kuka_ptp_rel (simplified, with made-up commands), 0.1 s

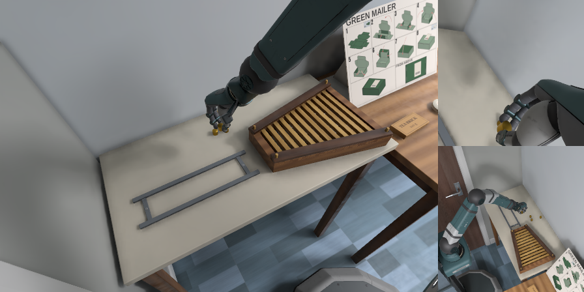R joints -14 44 102 -2 1, 646 159 109, 0 1 -100, 97 23 0, 9, tips 15 33 124, 24 58 126, 6 56 125. Torso joints 686. Base. Camera 222 357 594, 58 -25 -78, -49 -87 -9

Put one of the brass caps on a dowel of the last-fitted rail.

PTP_REL {A1 0.80, A2 -2.05, A3 4.54, A4 -2.62, A5 0.09}
GRIP(0.0)
